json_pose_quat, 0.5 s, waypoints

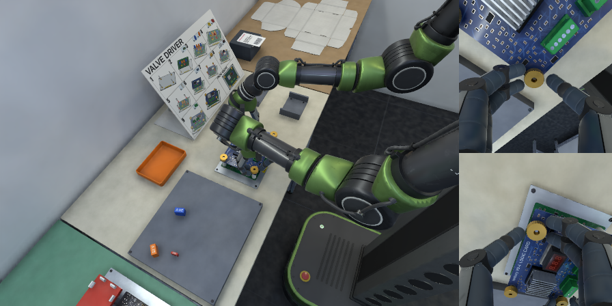R 565 -60 49, 0 0 -100, -91 -42 0, 26, tips 0 -22 145, 12 22 147, -12 21 147. L 453 84 49, 0 0 -100, -81 -58 0, 26, tips 0 22 145, 12 -21 146, -12 -21 147. Base. Camera 283 507 766, 30 -50 -81, -88 -46 -5
{"right": {"position": [0.565, -0.060, 0.049], "rotation": [0.000, -0.843, 0.538, 0.001], "gripper": 0.026, "thumb": [0.000, -0.022, 0.145], "index": [0.012, 0.022, 0.147], "middle": [-0.012, 0.021, 0.147]}, "left": {"position": [0.453, 0.084, 0.049], "rotation": [0.001, 0.890, -0.456, -0.001], "gripper": 0.026, "thumb": [0.000, 0.022, 0.145], "index": [0.012, -0.021, 0.146], "middle": [-0.012, -0.021, 0.147]}, "base": [0.000, 0.000, 0.000]}

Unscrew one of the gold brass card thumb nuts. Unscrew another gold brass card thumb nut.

{"right": {"position": [0.565, -0.060, 0.048], "rotation": [0.000, -0.848, 0.530, -0.003], "gripper": 0.003, "thumb": [0.000, -0.019, 0.145], "index": [0.012, 0.011, 0.147], "middle": [-0.012, 0.011, 0.147]}, "left": {"rotation": [-0.004, 0.896, -0.443, -0.002], "gripper": 0.013, "thumb": [0.000, 0.020, 0.145], "index": [0.012, -0.013, 0.146], "middle": [-0.012, -0.013, 0.147]}, "base": [0.000, 0.001, 0.000]}
